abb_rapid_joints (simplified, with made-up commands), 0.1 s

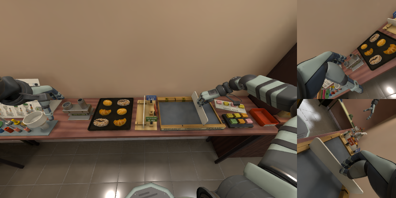R joints 137 62 17 73 24 -66 -135, 483 -425 93, 16 13 -98, 17 97 15, 0, tips 13 32 104, 20 44 106, 5 45 105, -8 37 47. L joints 158 50 56 116 74 -13 -28, 457 250 280, 0 1 -100, -100 0 0, 81, tips 13 10 103, 18 -89 104, 3 -90 105, -11 -90 102. Torso joints 596. Base. Camera 132 -19 581, 68 -16 -71, -23 -97 0
T_ROB_R: MoveAbsJ [136.7,61.8,16.7,73.5,23.7,-65.8,-134.9], v10, fine, tool0;
T_ROB_R: g_MoveTo 0.0;
T_ROB_R: Set_thumb [12.5,32.4,104.3];
T_ROB_R: Set_index [20.2,44.5,105.5];
T_ROB_R: Set_middle [5.2,44.6,105.0];
T_ROB_R: Set_ring [-8.3,36.6,47.1];
T_ROB_L: MoveAbsJ [158.2,49.8,56.4,116.4,73.8,-13.3,-27.6], v10, fine, tool0;
T_ROB_L: g_MoveTo 80.6;
T_ROB_L: Set_thumb [12.6,10.3,103.3];
T_ROB_L: Set_index [17.7,-89.0,104.3];
T_ROB_L: Set_middle [3.4,-89.5,105.3];
T_ROB_L: Set_ring [-10.5,-90.1,102.1];
Set_torso [596.3];
Set_base [0.0,0.0,0.0];

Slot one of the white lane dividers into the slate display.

T_ROB_R: MoveAbsJ [136.6,61.0,15.9,73.7,23.4,-66.1,-135.9], v40, fine, tool0;
T_ROB_R: Set_thumb [13.4,41.5,101.3];
T_ROB_R: Set_index [18.9,40.0,103.9];
T_ROB_R: Set_middle [4.8,40.2,102.8];
T_ROB_R: Set_ring [-8.3,36.7,47.1];
